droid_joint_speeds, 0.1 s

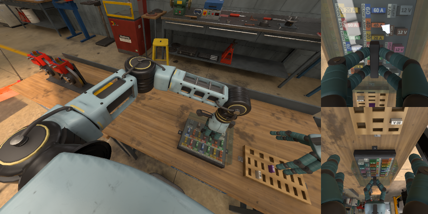R joints 80 80 -81 105 -66 80 18, 429 -305 173, -3 45 -89, -100 -7 0, 112, tips 18 -66 131, 19 66 131, -19 66 131, -19 -66 131. L joints 90 5 -97 88 -91 84 87, 413 -66 120, 0 1 -100, 100 6 0, 9, tips 19 12 130, 19 -13 130, -19 -12 130, -19 13 130. Torso joints 773. Base. Camera 120 31 586, 54 29 -79, 47 -88 0

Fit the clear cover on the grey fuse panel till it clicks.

[0.00, 0.01, 0.00, -0.01, 0.01, 0.00, -0.02, 0.00, 0.000, 0.000, 0.000, 0.000, 0.000, 0.000, 0.000, 0.000, 0.000, 0.000, 0.000, 0.000, -0.02, -0.03, -0.01, -0.02, -0.01, -0.01, 0.00, 1.00, 0.000, 0.000, 0.000, 0.000, 0.000, 0.000, 0.000, 0.000, 0.000, 0.000, 0.000, 0.000, 0.000, 0.000, 0.000, 0.00]
